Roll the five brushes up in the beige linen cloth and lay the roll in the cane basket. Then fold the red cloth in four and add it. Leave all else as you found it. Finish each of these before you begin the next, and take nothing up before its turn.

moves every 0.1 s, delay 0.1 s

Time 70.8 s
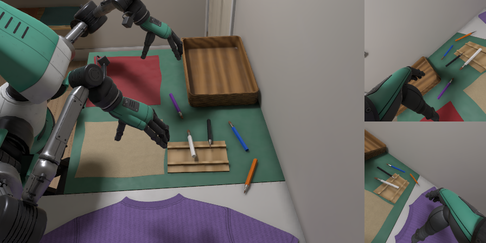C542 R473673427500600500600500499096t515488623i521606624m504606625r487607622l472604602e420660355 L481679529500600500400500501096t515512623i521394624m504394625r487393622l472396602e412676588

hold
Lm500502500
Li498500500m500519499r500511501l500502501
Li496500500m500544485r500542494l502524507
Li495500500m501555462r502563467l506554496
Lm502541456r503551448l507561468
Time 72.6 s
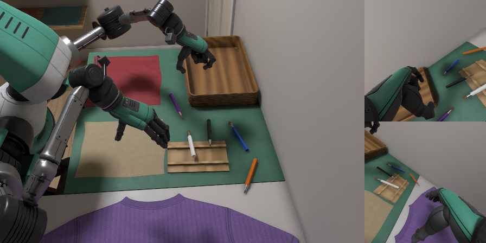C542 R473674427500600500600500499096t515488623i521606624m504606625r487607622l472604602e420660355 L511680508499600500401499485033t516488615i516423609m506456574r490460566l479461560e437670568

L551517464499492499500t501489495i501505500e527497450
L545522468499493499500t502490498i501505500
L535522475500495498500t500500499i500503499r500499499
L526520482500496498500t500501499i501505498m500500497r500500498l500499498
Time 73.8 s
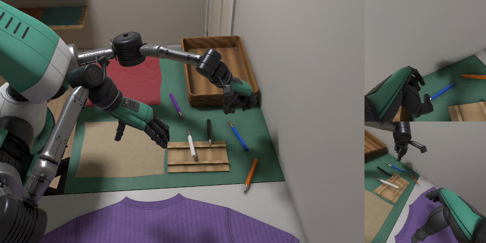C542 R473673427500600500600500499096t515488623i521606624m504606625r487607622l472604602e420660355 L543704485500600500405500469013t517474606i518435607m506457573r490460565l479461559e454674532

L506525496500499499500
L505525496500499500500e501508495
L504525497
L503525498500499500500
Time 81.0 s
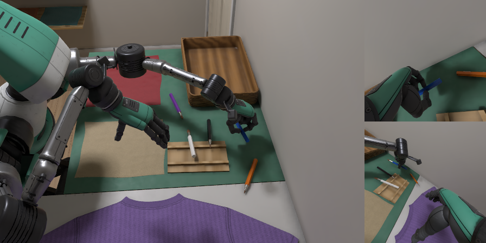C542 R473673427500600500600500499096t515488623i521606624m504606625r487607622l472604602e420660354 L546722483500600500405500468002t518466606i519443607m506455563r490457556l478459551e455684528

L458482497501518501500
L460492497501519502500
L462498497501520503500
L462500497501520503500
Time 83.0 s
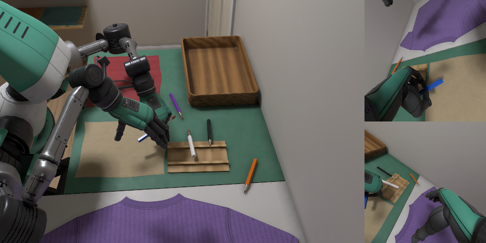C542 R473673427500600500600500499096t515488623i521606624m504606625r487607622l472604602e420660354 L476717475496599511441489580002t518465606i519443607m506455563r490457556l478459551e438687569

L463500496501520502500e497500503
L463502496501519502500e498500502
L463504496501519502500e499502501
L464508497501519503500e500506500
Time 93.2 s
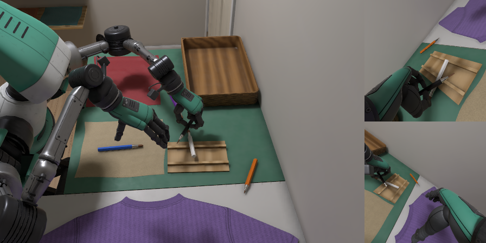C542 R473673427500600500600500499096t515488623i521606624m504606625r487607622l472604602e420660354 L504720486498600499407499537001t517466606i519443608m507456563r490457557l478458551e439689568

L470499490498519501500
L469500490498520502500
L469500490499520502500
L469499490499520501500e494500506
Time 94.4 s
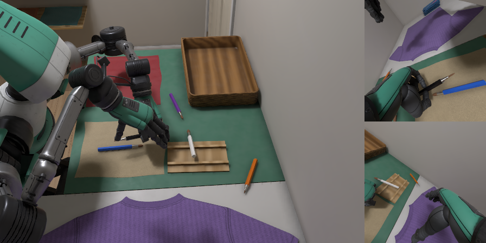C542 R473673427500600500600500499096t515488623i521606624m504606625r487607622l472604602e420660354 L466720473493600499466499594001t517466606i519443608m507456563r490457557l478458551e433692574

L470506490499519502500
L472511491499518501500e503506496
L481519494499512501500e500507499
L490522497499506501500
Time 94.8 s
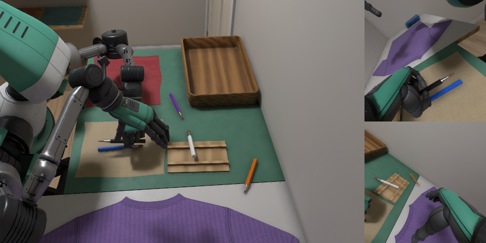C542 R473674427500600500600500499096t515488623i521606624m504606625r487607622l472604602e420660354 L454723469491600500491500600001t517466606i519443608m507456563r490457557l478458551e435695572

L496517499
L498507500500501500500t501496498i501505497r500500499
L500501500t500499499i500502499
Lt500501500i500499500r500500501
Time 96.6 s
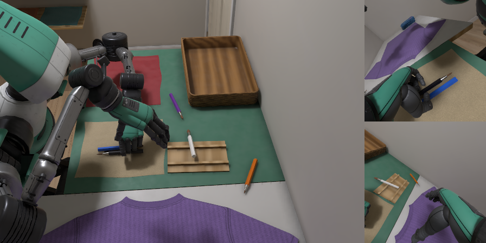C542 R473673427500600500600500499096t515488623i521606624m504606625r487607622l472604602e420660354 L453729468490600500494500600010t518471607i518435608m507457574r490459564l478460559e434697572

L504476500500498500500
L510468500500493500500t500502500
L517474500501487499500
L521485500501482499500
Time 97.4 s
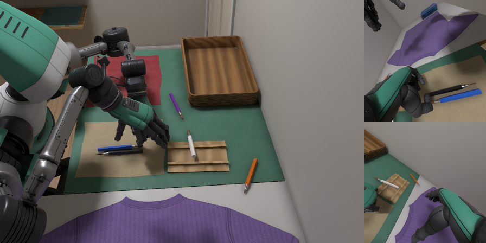C542 R473673427500600500600500499096t515488623i521606624m504606625r487607622l472604602e420660354 L465717469492600498462499593014t517473607i517433608m507457574r490459566l479461560e436692571

L521499500501480499500
L521500500501481499500
L521500500501481499500
L521500500501481499500
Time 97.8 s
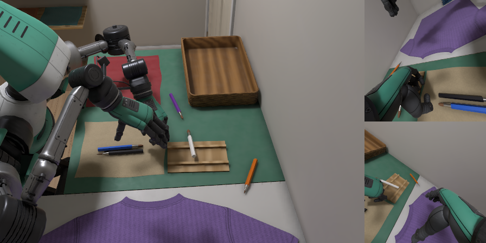C542 R473673427500600500600500499096t515488623i521606624m504606625r487607622l472604602e420659354 L473717469493600498439498579014t517473607i517433608m507457574r490459566l479461560e438689570

L521500500501481498500
L521499499501481498500
L521499499501481499500
L521500500501481499500
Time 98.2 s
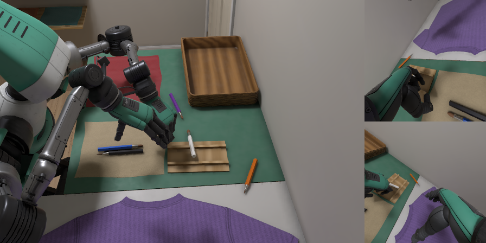C542 R473673427500600500600500499096t515488623i521606624m504606625r487607622l472604602e420659354 L482717469495600497420498560014t517473607i517433608m507457574r490459566l479461560e440688566

L521500500502481499500e509492488
L521499500502481499500
L521499500501480499500
L521500500501480499500
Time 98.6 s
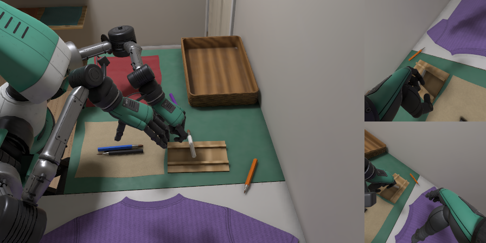C542 R473674427500600500600500499096t515488623i521606624m504606625r487607622l472604602e420660354 L490717469497600498407497537014t517473607i517433608m507457574r490459566l479461560e444685561

L521500500501481499500
L521500499502481499500
L521501500501481498500
L520504500501481498500
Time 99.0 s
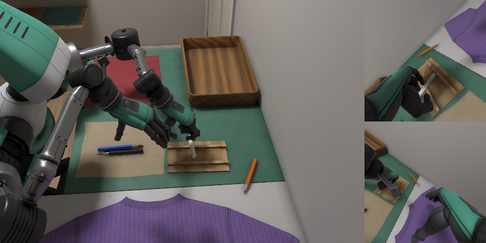C542 R473673427500600500600500499096t515488623i521606624m504606625r487607622l472604602e420660355 L499717469498600499401498511014t517473607i517432608m507457574r490459566l479461560e448684554

L520508500501482499500
L515509499501486500500e506498484
L508506500
L502501500501498499500
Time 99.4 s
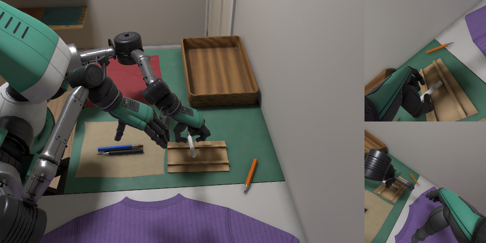C542 R473673427500600500600500499096t515488623i521606624m504606625r487607622l472604602e420660355 L506720469499600500401499489014t517473607i517432608m507457574r490459566l479461560e451683547

hold
L499499500
L499501500
L500509499499501500500
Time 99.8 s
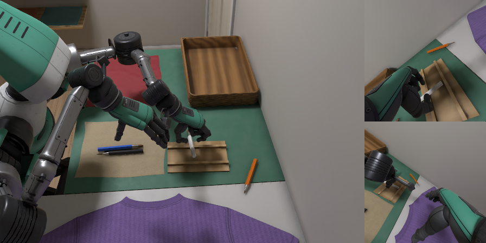C542 R473673427500600500600500499096t515488623i521606624m504606625r487607622l472604602e420660354 L506720469500600500401500488014t517473607i517432608m507457574r490459566l479461560e451683547

L500518497
L500520498
L500516498500501500500
L500508500
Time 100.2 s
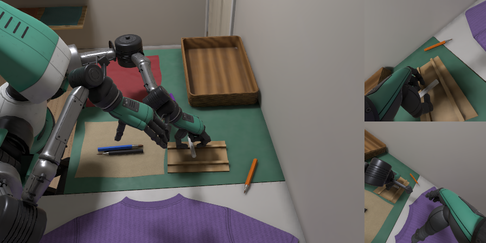C542 R473674427500600500600500499096t515488623i521606624m504606625r487607622l472604602e420660354 L506726468500600500401500489014t517473607i517432608m507457574r490459566l479461560e451686547

hold
hold
Lt500497500i500504500
Lt500495500i501506500
hold
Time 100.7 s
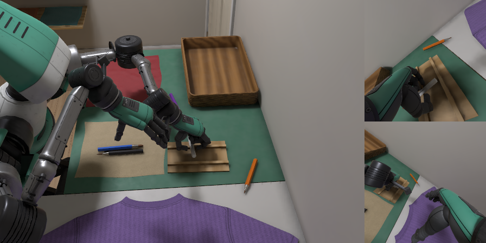C542 R473673427500600500600500499096t515488623i521606624m504606625r487607622l472604602e420660354 L506728468500600500401500490013t517473607i517433608m507457574r490459566l479461560e451687547

Lt500497500i501506500
Li501506500
Lt500499500i500506500
Lt500498500i500506500
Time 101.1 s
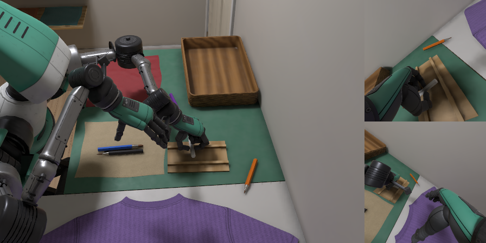C542 R473673427500600500600500499096t515488623i521606624m504606625r487607622l472604602e420660354 L506728468500600500401500490005t517468607i518440609m507457574r490459566l479461560e451687547

Lt500500499i500502499
Lt501498498i501503497m500500499r500500499l500500499
Lt501495497i501504496m500500497r500500497l501500497
Lt501496498
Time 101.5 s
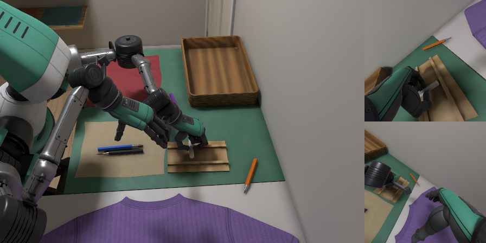C542 R473673427500600500600500499096t515488623i521606624m504606625r487607622l472604602e420660354 L506728468500600500401500490003t517468606i519444608m507457574r490459566l479461560e451687547

Lt500495498i501506497m500500497r500500497
Lm500500497r500500497l501500497
Lm500500497
Lm500500497r500500497
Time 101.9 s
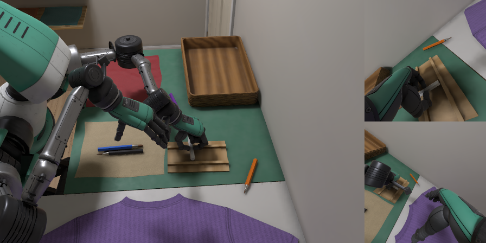C542 R473673427500600500600500499096t515488623i521606624m504606625r487607622l472604602e420660354 L506728468500600500401500490001t518467606i519444608m507456570r490460562l479461556e451687547

Lm500500497r500500497l500500498
hold
Lm500500497r500499498l500499498
hold
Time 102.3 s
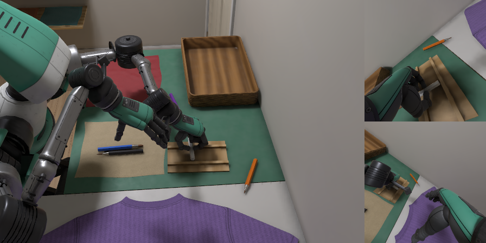C542 R473673427500600500600500499096t515488623i521606624m504606625r487607622l472604602e420660354 L506728468500600500401500490001t518466607i519444608m507456566r490460559l479461553e451687547

L500496500
L500491500m500499498r499499499l500499499
L500485500
L500482500
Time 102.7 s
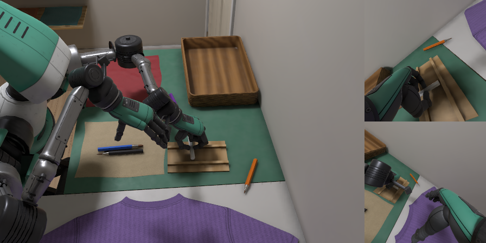C542 R473673427500600500600500499096t515488623i521606624m504606625r487607622l472604602e420660354 L507726468500600500401500490001t518466607i519444608m507456564r490459557l479460552e451686547

L500478500t499496497i501506497r500499499l500499499
L500477500e500487498
L499483500
L499493500
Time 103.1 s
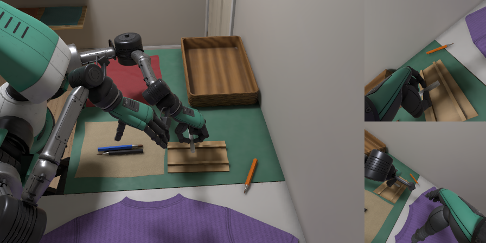C542 R473673427500600500600500499096t515488623i521606624m504606625r487607622l472604602e420660354 L507718468500600499401500490002t518466606i519444608m507455562r490458556l478459551e451683546

hold
hold
hold
L489499499500507500500
L479499499499515501500
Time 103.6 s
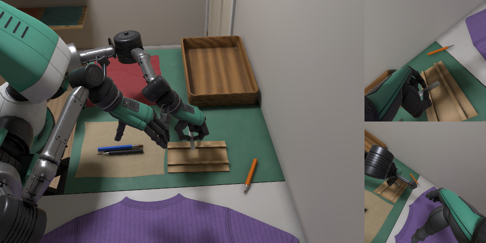C542 R473674427500600500600500499096t515488623i521606624m504606625r487607622l472604602e420660354 L507717468500600500401500490002t518466606i519444608m507455562r490458556l478458551e451682546

L473499500499519501500
L473499500499520501500
L473499498499520501500
L473500498499519501500
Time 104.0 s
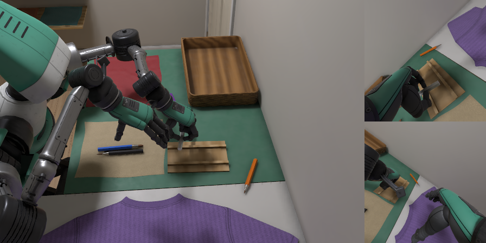C542 R473673427500600500600500499096t515488623i521606624m504606625r487607622l472604602e420660354 L499716467499600499400499509002t518466606i519444608m507455562r490458556l478458551e448683553

L474499499498519501500e490502519
L474500499498519501500
L474500499499520502500
L473500499499520502500
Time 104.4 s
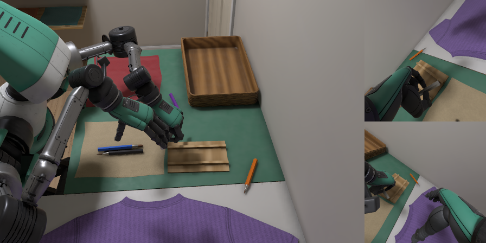C542 R473674427500600500600500499096t515488623i521606624m504606625r487607622l472604602e420660354 L487716467498600497408499539002t518466606i518444608m507455562r490458556l478458551e445685560

L474499499499520501500
L473499498499519501500
L473499498499519501500
L473500498499519502500
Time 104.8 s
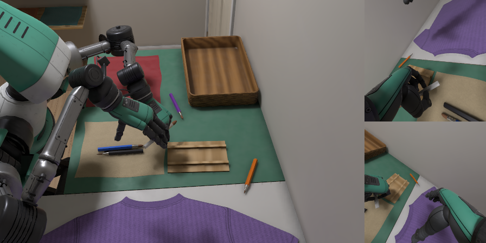C542 R473673427500600500600500499096t515488623i521606624m504606625r487607622l472604602e420660354 L476716466495600497422498562002t518466606i518444608m507455562r490458556l478458551e441687565

L474500499499519502500
L474500499499520502500e494502508
L474500499498520501500
L474499499498519501500
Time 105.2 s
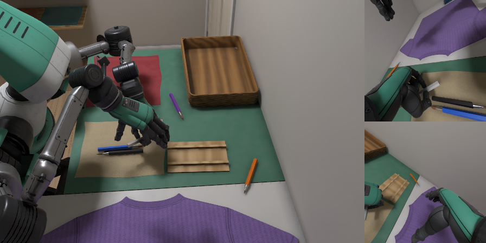C542 R473673427500600500600500499096t515488623i521606624m504606625r487607622l472604602e420660354 L465717465493600498441497581002t518466606i518444608m507455562r490458556l478458551e439689568

L473500498499519501500
L474501498499519501500
L474503498499520502500
L474505499499519502500
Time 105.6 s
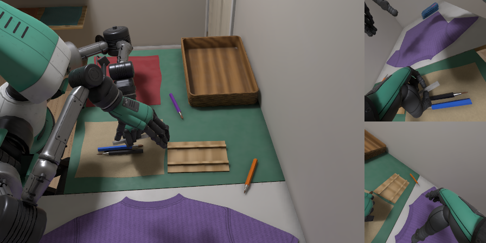C542 R473673427500600500600500499096t515488623i521606624m504606625r487607622l472604602e420660354 L456717465492600498462499592002t518466606i518444608m507455562r490458556l478458551e437690570

L476512499499518502500
L479519499499515501500
L486526499499510501500
L492526499500505500500e496510503
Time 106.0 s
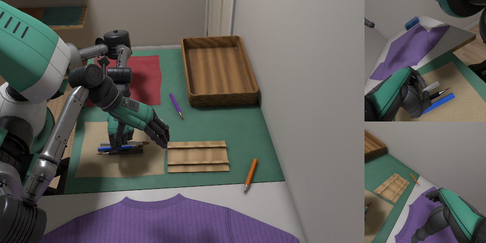C542 R473673427500600500600500499096t515488623i521606624m504606625r487607622l472604602e420660354 L445721464489599499489500599002t518466606i518444608m507455562r490458556l478458551e437695570

L497518500500502500500e497505502
Lt499497498i501505498
Lt500499499i501502499
Lt500501500i500499500
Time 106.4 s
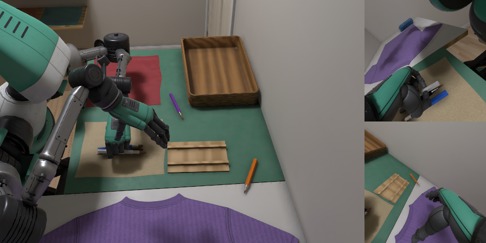C542 R473673427500600500600500499096t515488623i521606624m504606625r487607622l472604602e420660354 L443729464489599499494500600002t518466606i518444608m507455562r490458556l478458551e436697571

Lt500502500
Lt500503501i499498500
Lt500503500i499497500
Lt500504500i499493499m500501503r500501502l500501501
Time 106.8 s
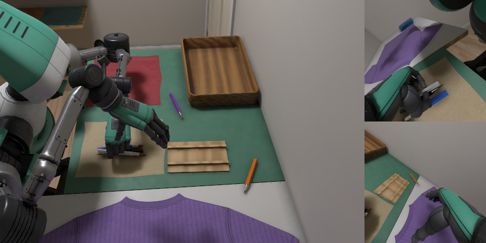C542 R473673427500600500600500499096t515488623i521606624m504606625r487607622l472604602e420660354 L443729464489599499494500600004t518468606i518443608m507455562r490458556l478458551e436697571

Lt500502499m500501506r500503503l501503503
Lr500501506l500502505
Lt500499500i500499500m500500506r500501504
Lm499500506r500500503l500500502
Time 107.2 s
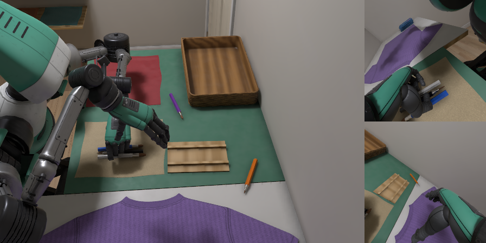C542 R473673427500600500600500499096t515488623i521606624m504606625r487607622l472604602e420660354 L444729464489599499493500600010t518471606i518436607m507457568r490460560l479461554e436697571

Lr500500502l501500502
Lm500500503r500500502
Lr500500502
Lr500500502l500500502
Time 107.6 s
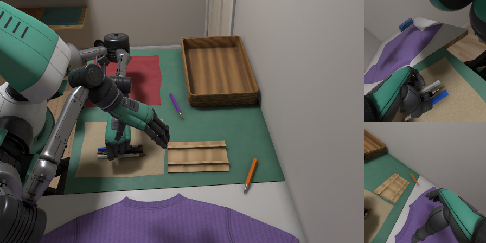C542 R473673427500600500600500499096t515488623i521606624m504606625r487607622l472604602e420660354 L444729464489599499493500600009t518470606i518436608m506457574r490460564l479461557e436697571

Lr500500502
L505493499500499500500t499503500i499497500r500500502l500500502
L514480498500497500500
L529476495500493499500
L546483492499487498500i500499500
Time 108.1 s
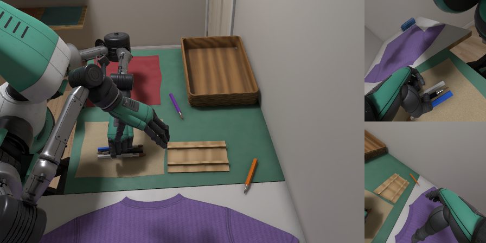C542 R473673427500600500600500499096t515488623i521606624m504606625r487607622l472604602e420660354 L447724463489599499491500600013t517473606i517433608m507457574r490460566l478461559e437696570

L558493491499483497500t500501500e511494488
L562498491499481497500e511494486
L562499490499480496500e512495484
L562499489499480496500e512496481
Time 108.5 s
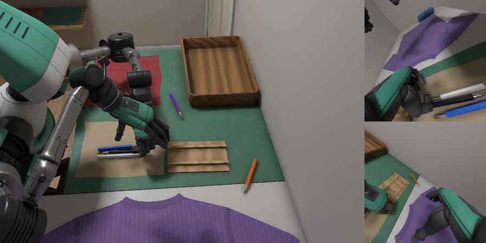C542 R473673427500600500600500499096t515488623i521606624m504606625r487607622l472604602e420660355 L470721460493600496468501595014t517474606i517433608m507457574r490460566l478461560e441694565

L562501490499480496500e513496479
L562500490499480496500
L562501490499480496500
L562500490499480496500
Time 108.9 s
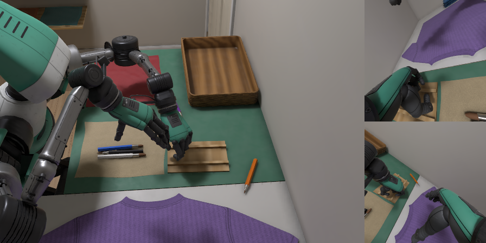C542 R473674427500600500600500499096t515488623i521606624m504606625r487607622l472604602e420660354 L494721456498600494444504583014t517474606i517433608m507457574r490460566l478461560e446692557

L562500490499480496500e513494469
L562500490499480496500e513492465
L563500489499480496500e512492461
L563501489499480496500e510494455
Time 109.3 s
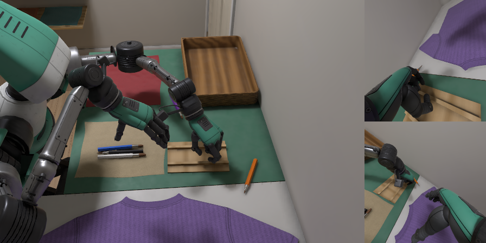C542 R473673427500600500600500499096t515488623i521606624m504606625r487607622l472604602e420660354 L519721452504600493425507565014t517474606i517433608m507457574r490460566l478461560e452690544

L561502489499481496500e508494450
L559502489500481496500
L552505491500483496500
L539509493500487496500
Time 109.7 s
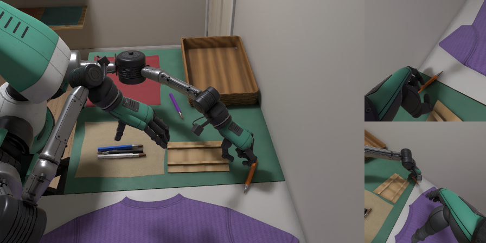C542 R473674427500600500600500499096t515488623i521606624m504606625r487607622l472604602e420660354 L543722448509599494411510544014t517474606i517433608m507457574r490460566l478461560e456687524

L524509496500492497500
L511505498
hold
hold
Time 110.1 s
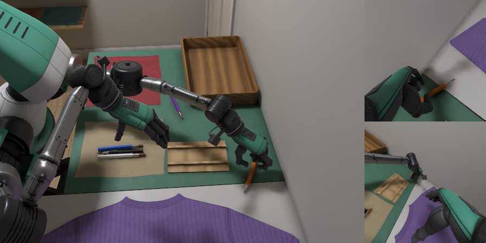C542 R473673427500600500600500499096t515488623i521606624m504606625r487607622l472604602e420660355 L552724447512599495407513535014t517474606i517433608m507457574r490460566l478461560e454686507

hold
L500510499500502499500
L500519498500504499500
L500522499
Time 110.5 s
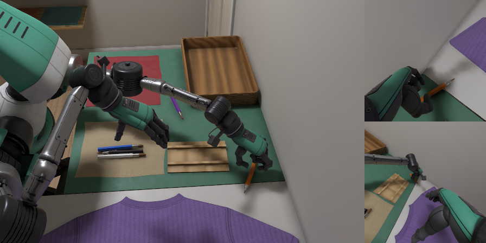C542 R473673427500600500600500499096t515488623i521606624m504606625r487607622l472604602e420660354 L552725447513599495408514536014t517474606i517433608m507457574r490460566l478461560e454687508

L500515499
L499508500
hold
hold
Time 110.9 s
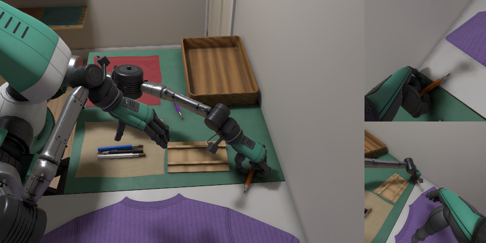C542 R473673427500600500600500499096t515488623i521606624m504606625r487607622l472604602e420660354 L552732446513599495409514538014t517473606i517433608m507457574r490460566l478461560e454690508

Lt501498501i500503500
Lt501496501i501505500
hold
L501501500499501500500t500497500i500505500
Lt500498500i500505500
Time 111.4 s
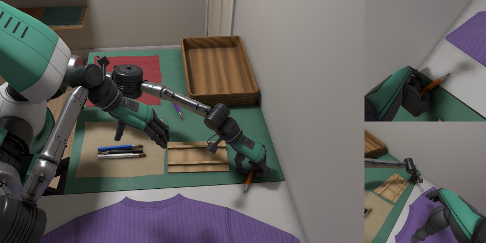C542 R473673427500600500600500499096t515488623i521606624m504606625r487607622l472604602e420660354 L552732446513599495409514538009t517470606i518437608m507457574r490460566l478461560e454691508

L500500500500500500500t500498500i500505500
Lt500498500i501505500e500496500
Lt500497500i500505500
Lt500501500i500501499
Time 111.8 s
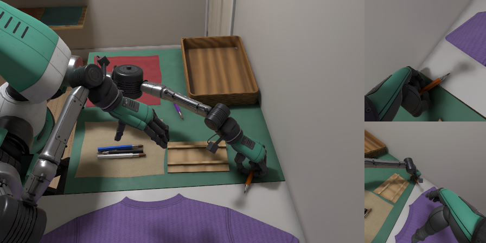C542 R473673427500600500600500499096t515488623i521606624m504606625r487607622l472604602e420660354 L552732446513599495409514539004t517468606i518441608m507457574r490460566l478461560e454690508

Lt501498499i501502498m500500499r500500499l500500499
Lt501497498i501503497m500500497r500500497l501500497
Lt501496498i501504498
Lm500500497r500500497
